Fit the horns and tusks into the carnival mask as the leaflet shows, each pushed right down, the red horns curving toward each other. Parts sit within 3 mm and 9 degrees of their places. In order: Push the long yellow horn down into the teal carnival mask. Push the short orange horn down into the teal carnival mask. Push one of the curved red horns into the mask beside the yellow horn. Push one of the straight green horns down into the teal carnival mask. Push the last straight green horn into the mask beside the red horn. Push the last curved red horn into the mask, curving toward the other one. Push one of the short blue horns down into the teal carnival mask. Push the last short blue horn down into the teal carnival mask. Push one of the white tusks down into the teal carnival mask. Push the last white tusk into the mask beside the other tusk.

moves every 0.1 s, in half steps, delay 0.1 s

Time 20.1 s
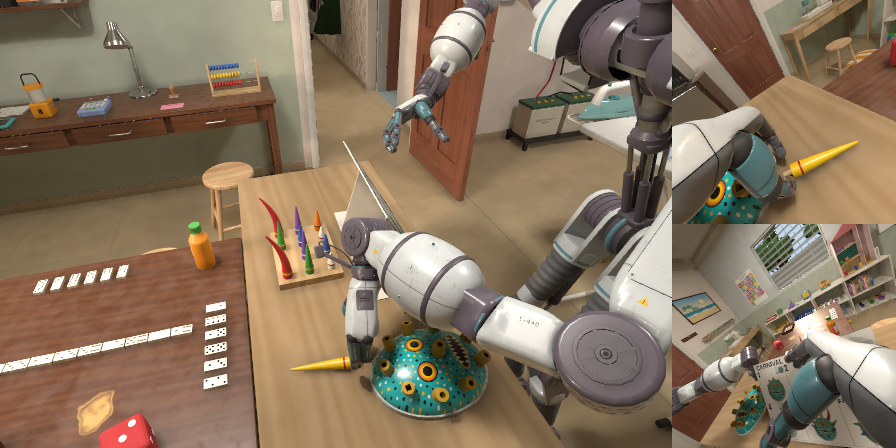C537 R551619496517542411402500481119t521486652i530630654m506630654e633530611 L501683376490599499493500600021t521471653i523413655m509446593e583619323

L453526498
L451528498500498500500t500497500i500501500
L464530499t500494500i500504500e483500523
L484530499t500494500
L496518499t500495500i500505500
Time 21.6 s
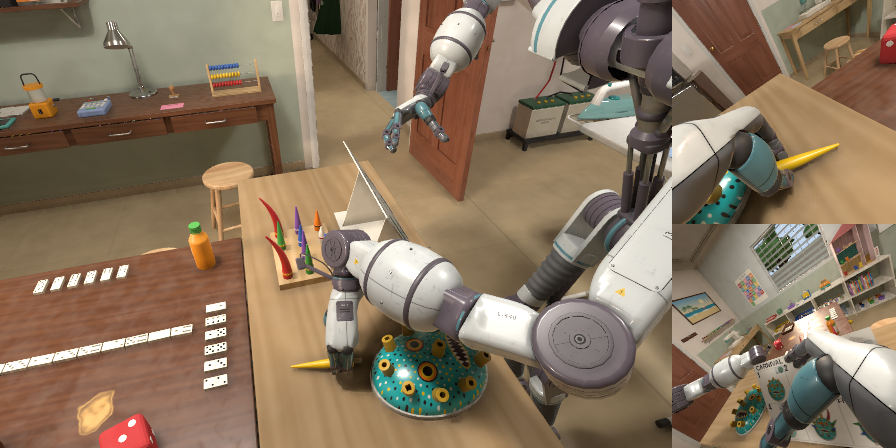C537 R551619496517542411402500481119t521486652i530630654m506630654e633530611 L491687375490600499493500600005t521460653i524424655m509446590e578619328

L500474500m500500496
L500490500m500500496
Lm500500496
hold
L500498502t502486496m500500496
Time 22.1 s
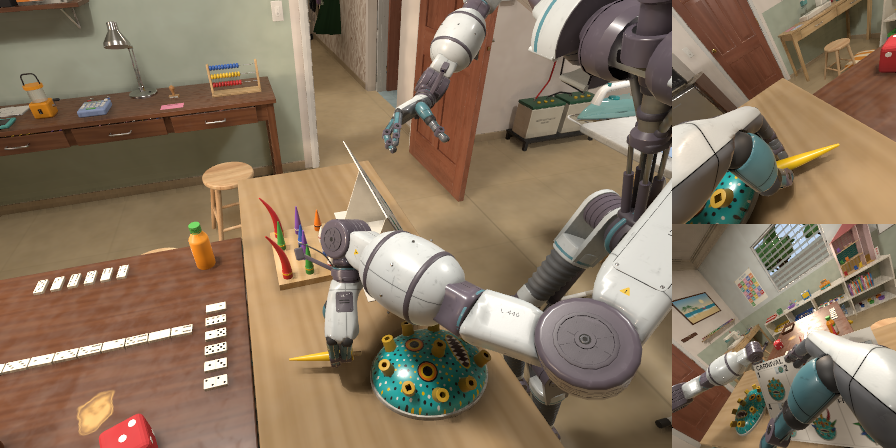C537 R551619496517542411402500481119t521486652i530630654m506630654e633530611 L491683375490600499492500600004t521459653i524423655m509446584e578618328

L500484500e495488495
L500468500m500499497
L503462496501502506500
L509470496504502511500
L515478489508502520500m500499498
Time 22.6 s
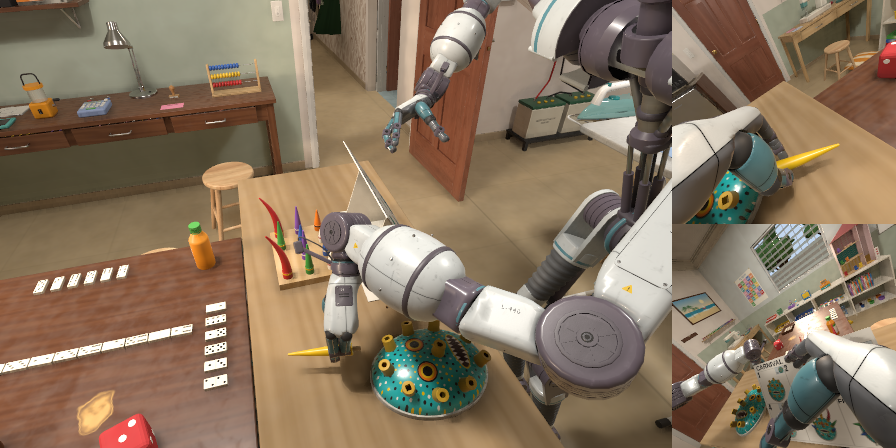C537 R551619497517542411402500481119t521486652i530630654m506630654e633530611 L491677375488599499493500600005t521459653i524423655m509445580e579616324

L517480485510504529500
L522484482511506535500e559500435
L526484483513506537500e565498434
L524482483513506537500e568498437
L524482483513506537500e571498441
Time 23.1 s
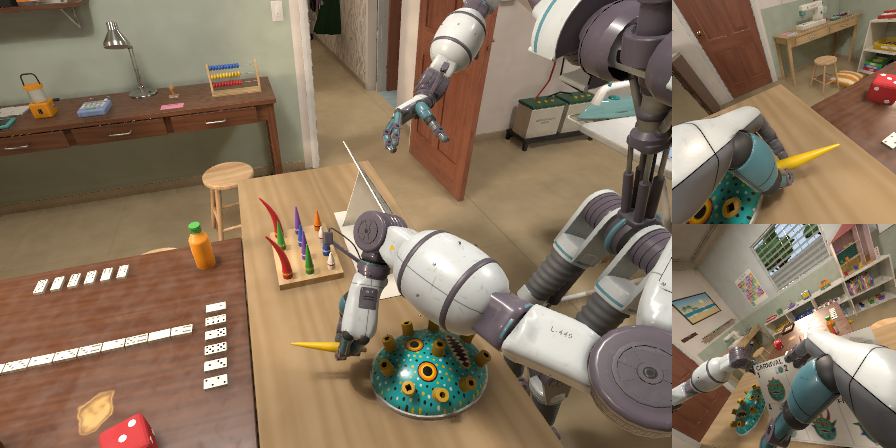C537 R551619496517542411402500481119t521486652i530630654m506630654e633530611 L495672372462592509499490600005t521459653i524424655m509444578e594616310

L522484482513506537500e571498445
L522484482515504538500
L522484482515506538500e586516459
L522484482514506540500e600534470
L524488483512506539500e606546479
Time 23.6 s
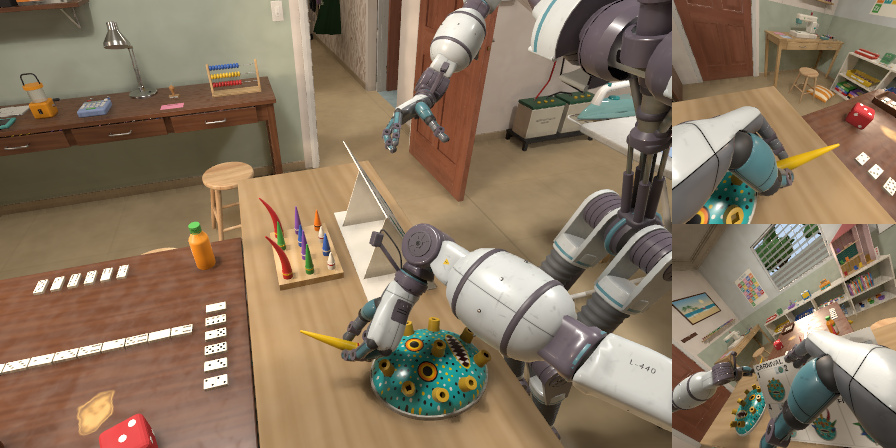C537 R551619496517542411402500481119t521486652i530630654m506630654e633530611 L500666368435573520509481598005t521459653i524424655m509444578e614618299

L522486482512504539500e609546488
L522488482512504539500e609544494
L520486482514506540500e608540500
L522490482512506539500e609544506
L521488480512504539500e605544516
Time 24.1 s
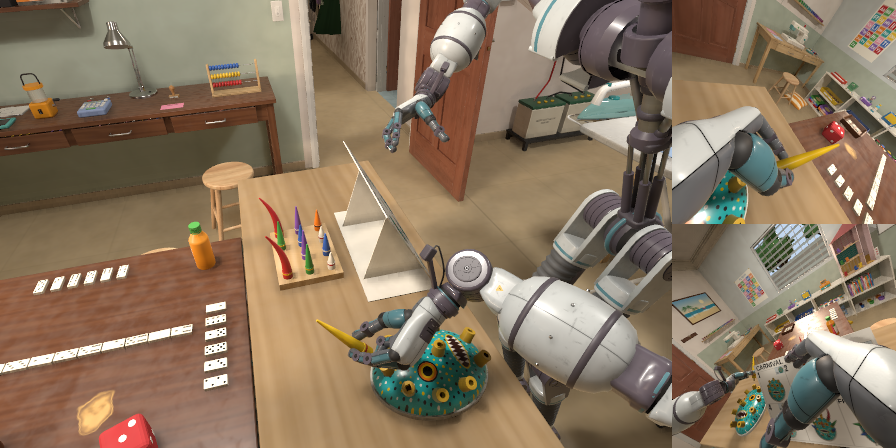C537 R551619496517542411402500481119t521486652i530630654m506630654e633530611 L505661364415543532523476594005t521459653i524424655m509444578e641629298

L518488481512504539500e599544525
L515492485513504537500e600554541
L515498489510502529500e591558554
L514508491506500520500e578556559
L513518495e562550556
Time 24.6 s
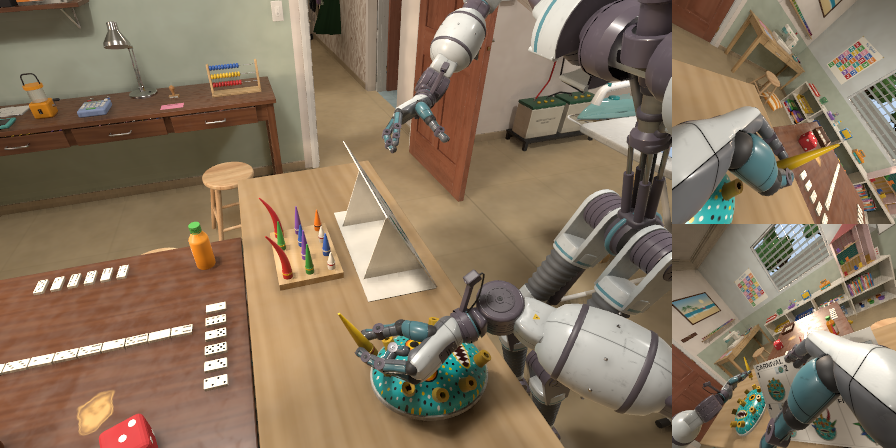C537 R551618496517542411402500481119t521486652i530630654m506630654e633530611 L509657361409517537533476591005t521459653i524424655m509444578e663641308

L515532499501500504500e550544553
L510524500e532528535
hold
hold
hold
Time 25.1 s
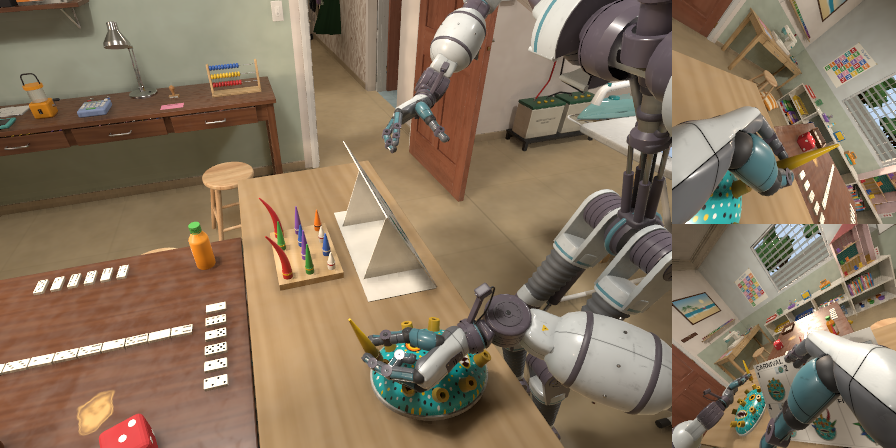C537 R551619496517542411402500481119t521486652i530630654m506630654e633530611 L511662361409515538534476591005t521459653i524424655m509444578e670646315

L502504502504498499500e505510513
L505508503507496497500e512516523
L507510506509496496500e515518528
L505508503507496495500e513518525
L505512503e515518526
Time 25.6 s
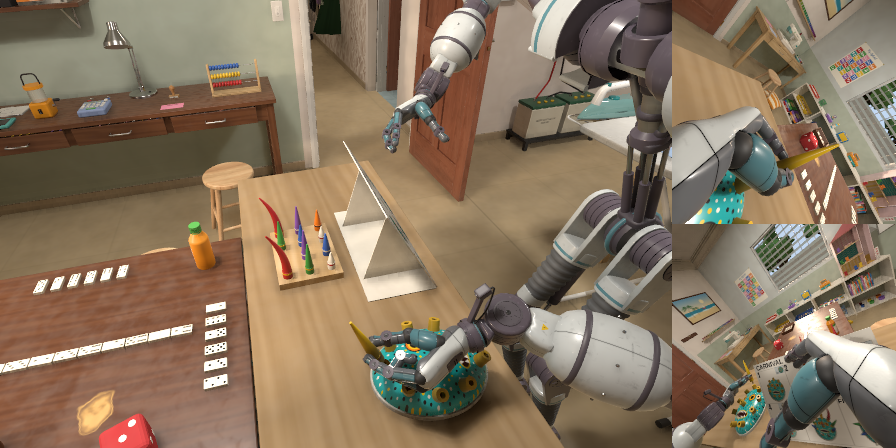C537 R551619496517542411402500481119t521486652i530630654m506630654e633530611 L512663362408515536531470590005t521459653i524424655m509444578e672649320

L506514501e517518526
L504510501e519516526
L506512501e517514526
Le513508517
hold
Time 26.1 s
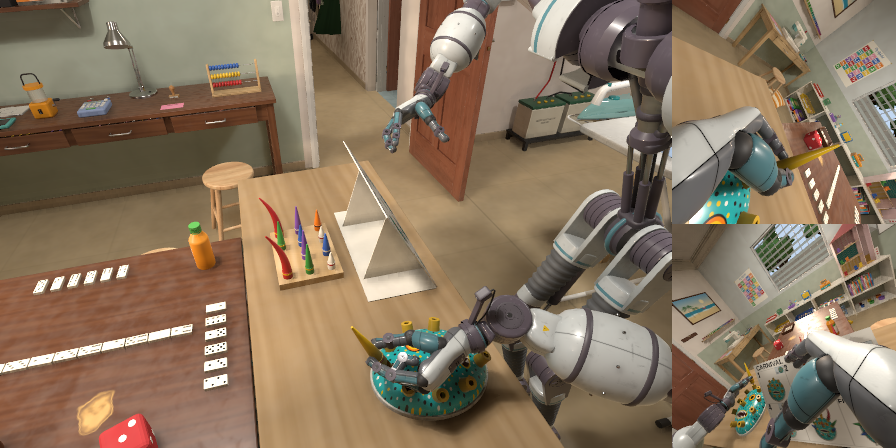C537 R551619496517542411402500481119t521486652i530630654m506630654e633530611 L513666362408515536530470590005t521459653i524424655m509444578e676653326

hold
hold
hold
hold
Lt503486496
L502500500
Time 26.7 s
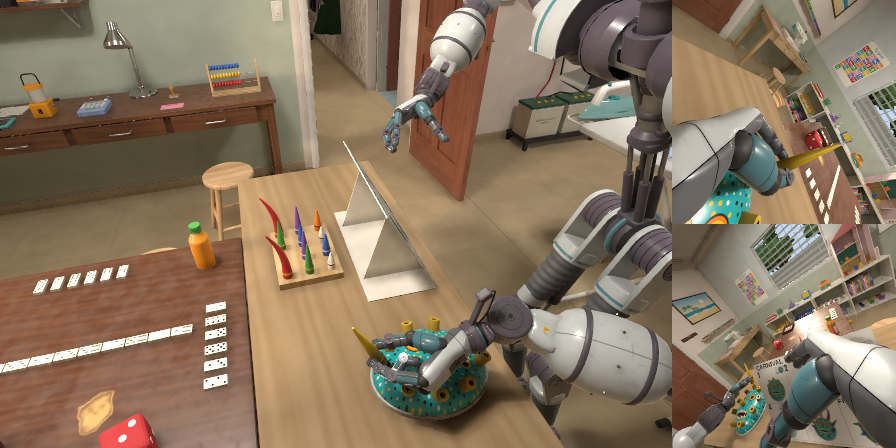C537 R551619496517542411402500481119t521486652i530630654m506630654e633530611 L513666362408515536530470590005t521459653i524424655m509444578e676653326

hold
hold
hold
L502506500e508506512
L506512501e516512524
L508516502e520516531
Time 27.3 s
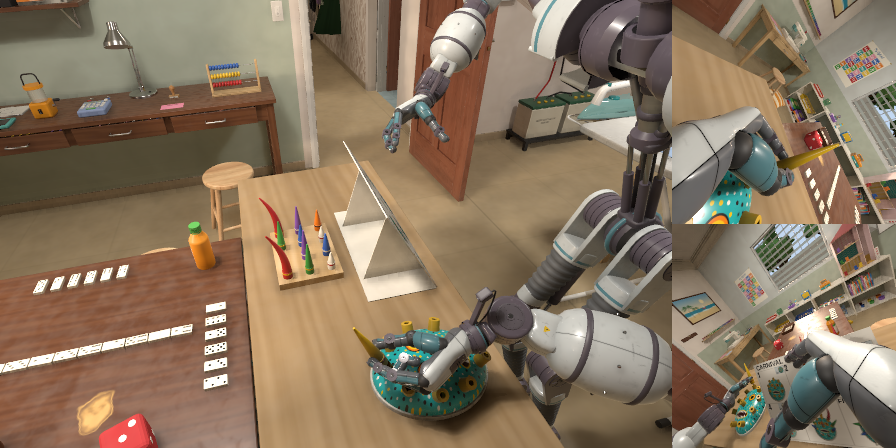C537 R551619496517542411402500481119t521486652i530630654m506630654e633530611 L513667362408515536530470590005t522459653i524424655m509444578e677654328

L506514501t502489497i501510497e519516528
L504510501t501496499i501504499e512510519
Lt500501500i500499500e506504509
hold
Lt499501500
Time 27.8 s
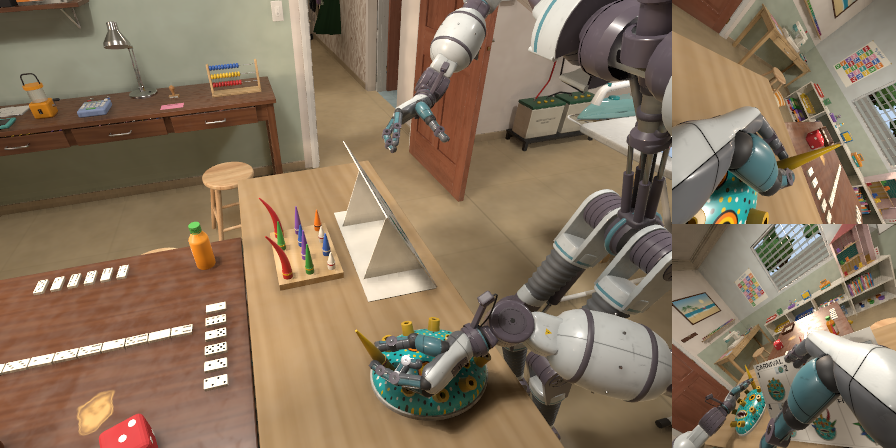C537 R551619496517542411402500481119t521486652i530630654m506630654e633530611 L514669363408515536530470590008t522461653i524422655m509444578e680656332

Li499499500
Lt499502500i499497500
Lt499507499i499493499m500502503
Lt500510499i499491499m500501505
Lt500507500i499494500m500500507
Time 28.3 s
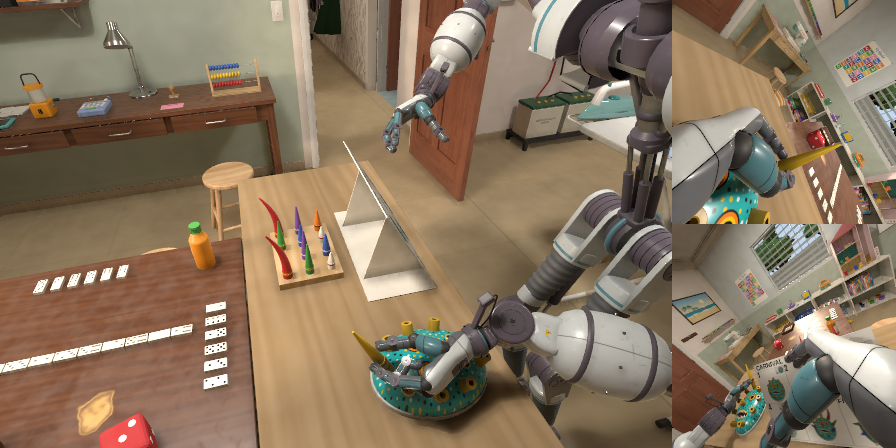C537 R551619496517542411402500481119t521486652i530630654m506630654e633530611 L514669363408515536530470590014t521466653i523417655m509445580e680656332

Lm500500508
Lm500500508
L500498500m500500506
L507486495e513502507
L515470487m500500502e525502515
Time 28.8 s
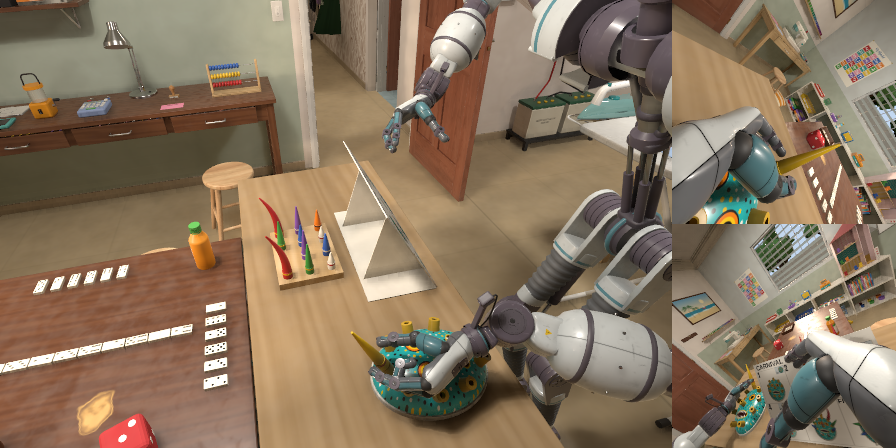C537 R551619496517542411402500481119t521486652i530630654m506630654e633530611 L514669363408515536530470590022t521471653i522412655m509446591e680656332

L528446475e542502523
L534426466e550502527
L538416467500502500500e547500520
L530416472498506502500t500498500i500502500e533486488
L515428489495510503500t500495500i501505500e509472457
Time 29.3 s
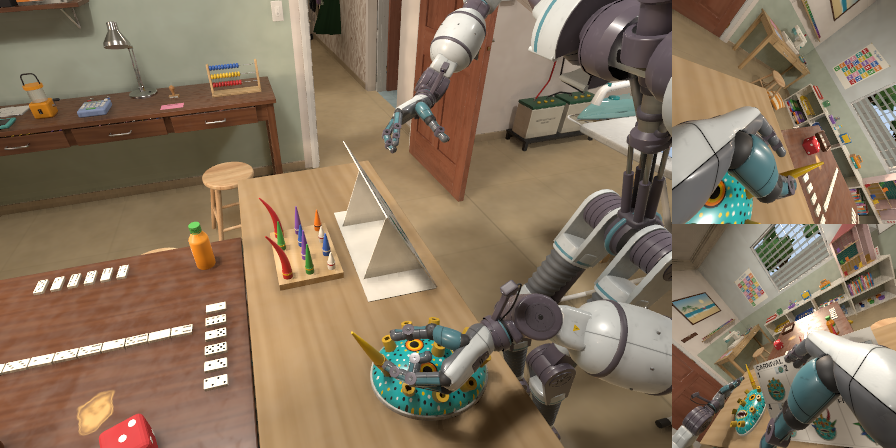C537 R551619497517542411402500481119t521486652i530630654m506630654e633530611 L522653356408516537531470590022t521471653i522412655m509446592e691655335

L494444507491516504500t500496499i500505499
L473460533487522503500t500499500i500502500
L455472550483528505500i500501500
L445474560483534505500t501495499i501505499m500500499e421470430
L444478564483536505500t500499500i500501500m500500501e411462426
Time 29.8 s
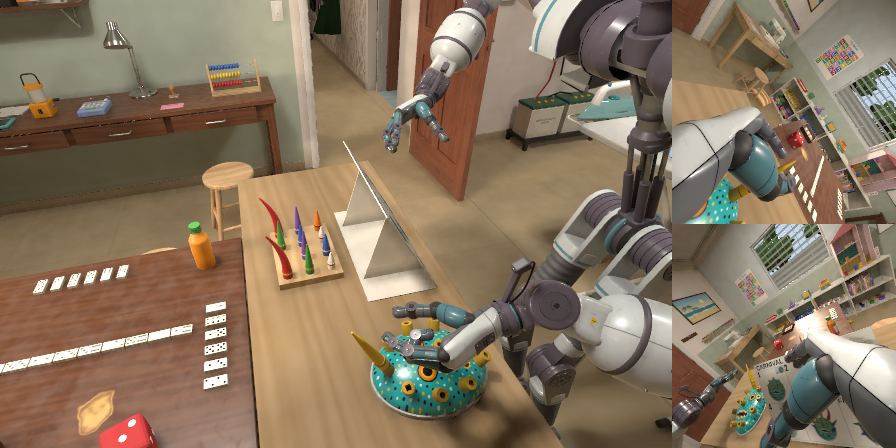C537 R551619496517542411402500481119t521486652i530630654m506630654e633530611 L517641363416518551547481586016t521468653i523417655m509446592e680649320

L444476564481536504500t500498500i500502500e406458429
L443478566481536504500t500495499i501506499m500500498e401456436
L441476565480536506500t500501500i500499500m499500500e396452442
L443478568481536504500e393448445
L443478568481534504500e390442451
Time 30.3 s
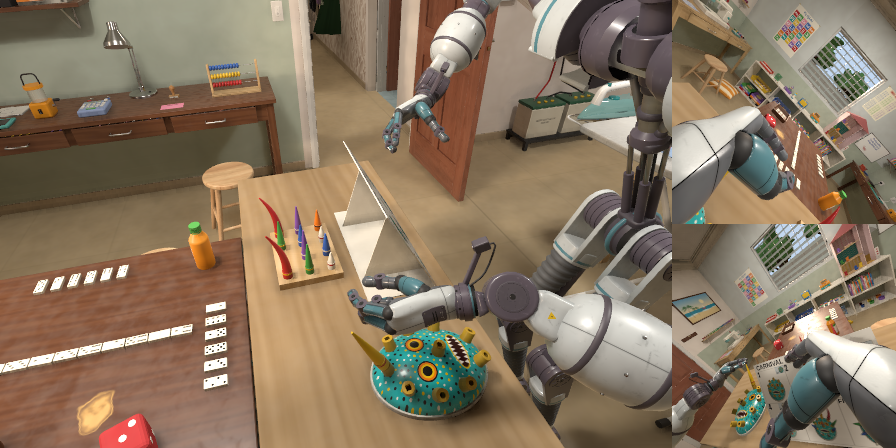C537 R551619496517542411402500481119t521486652i530630654m506630654e633530611 L503636380433525570572496570010t522464652i524421654m508446592e655639305

L443478568481534504500
L445480566481536504500
L447484567481536504500e389436475
L449486567481536504500e394446488
L453490570481536504500e398452499
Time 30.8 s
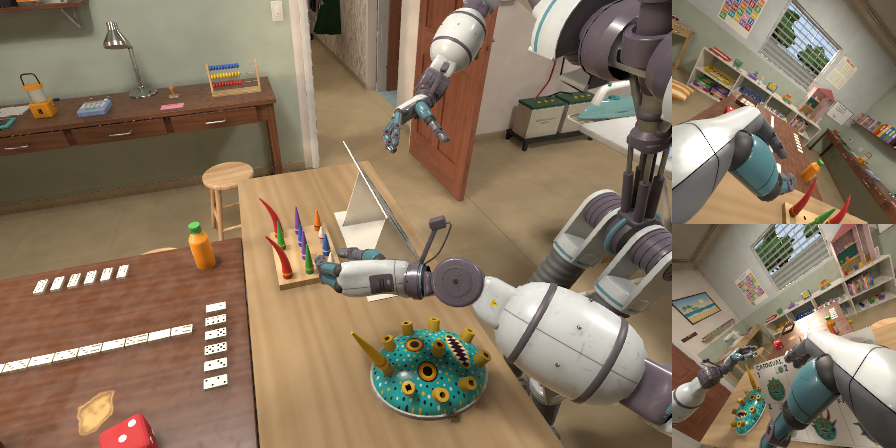C537 R551619496517542411402500481119t521486652i530630654m506630654e633530611 L490631398455536582589509545014t522466653i523418654m508446593e628625298

L456492573481536504500e397448503
L458494573481534504500e396440507
L460500573481534504500e396436511
L464502574478536506500e396430517
L468508575478536506500e397428524
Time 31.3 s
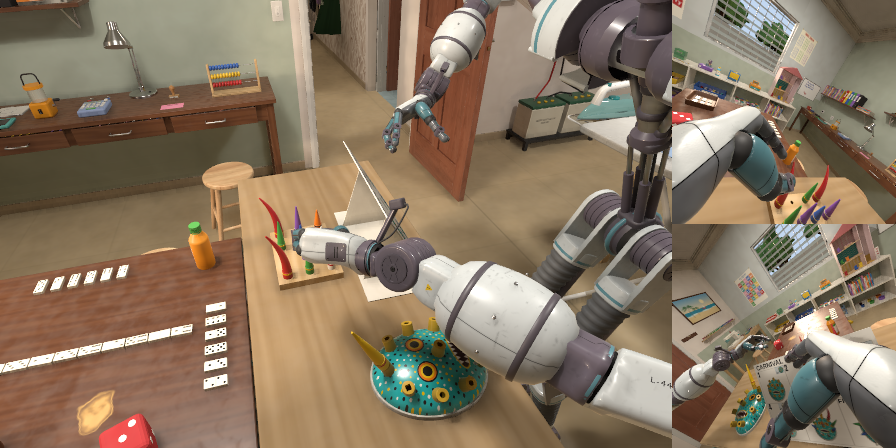C537 R551619496517542411402500481119t521486652i530630654m506630654e633530611 L480631416478549585597518515014t522466653i523418654m508446593e602611300

L470508577481534504500e399430532
L474516576481534504500e404440541
L476518577479534504500e410450551
L480520578478534506500
L483522580480534506500
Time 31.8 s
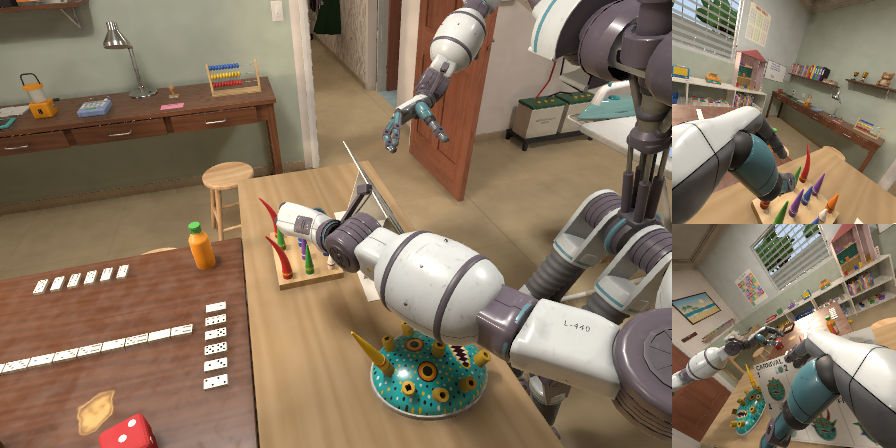C537 R551619496517542411402500481119t521486652i530630654m506630654e633530611 L474635435501563578596521482014t522466653i523418654m508446593e579598311

L487530581481534504500
L489532582481534504500e441514586
L493534582480534506500e443508588
L495534583480534506500e446504593
L495538583480534506500e447504597
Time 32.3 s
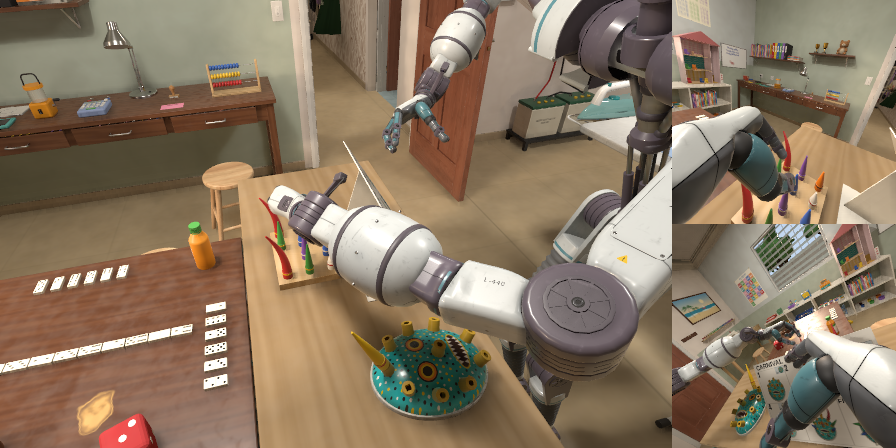C537 R551619496517542411402500481119t521486652i530630654m506630654e633530611 L471643455520575563585519451014t522466653i523418654m508446593e564602333

L495538583480534506500e448498604
L497540583480534506500e451494608
L495536583480532506500
L495538583480532506500
L497542583480532506500
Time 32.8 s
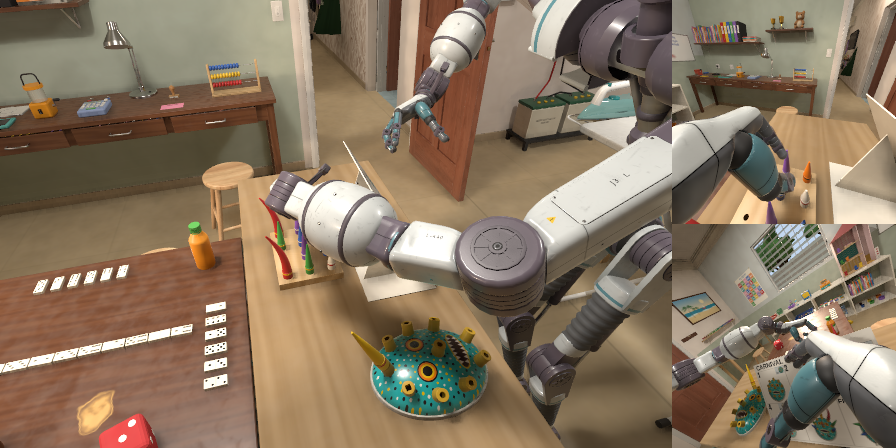C537 R551619496517542411402500481119t521486652i530630654m506630654e633530611 L470654475532585541565512425014t522466653i523418654m508446593e552601361

L497538581480532506500
L499534575481530504500e473466631
L500526559485524505500e480466608
L498516538489516504500e490476576
L498508518e498490538
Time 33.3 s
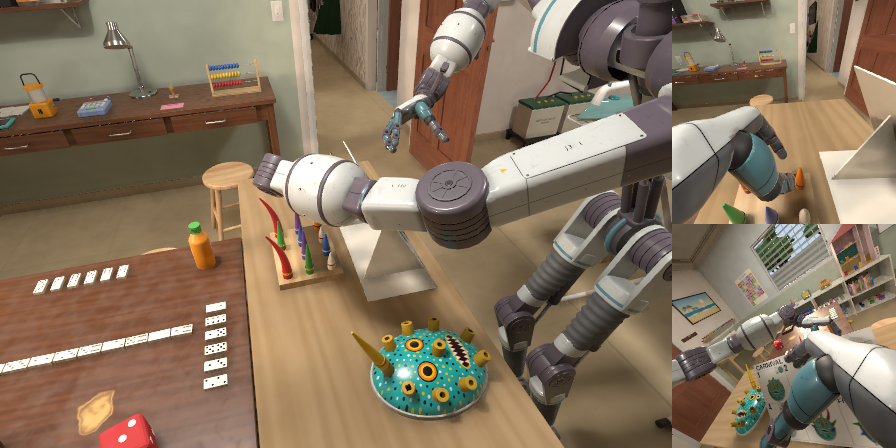C537 R551619497517542411402500481119t521486652i530630654m506630654e633530611 L469663492537591519544501410014t522466653i523418654m508446593e545596391

L501502504498502502500e500496512
L500500498
hold
hold
hold
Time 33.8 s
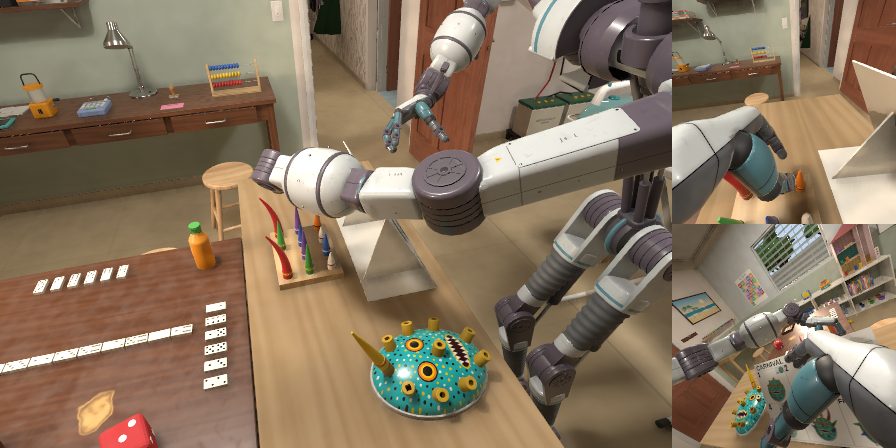C537 R551619496517542411402500481119t521486652i530630654m506630654e633530611 L469663493537591517542500409014t522466653i523418654m508446593e545595392

L498500502
hold
hold
hold
L506510501
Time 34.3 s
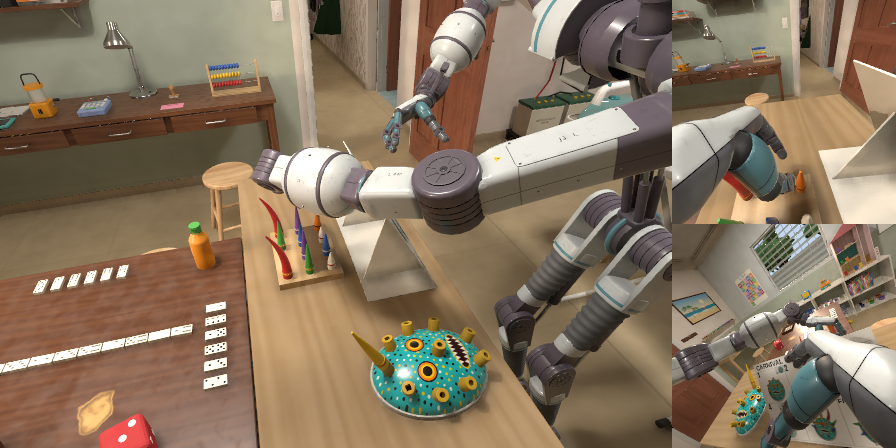C537 R551619496517542411402500481119t521486652i530630654m506630654e633530611 L469663493537591517542500409014t522466653i523418654m508446593e545595393

L512522502
L521540506
L525548507
L525550507
L520546504t500499500
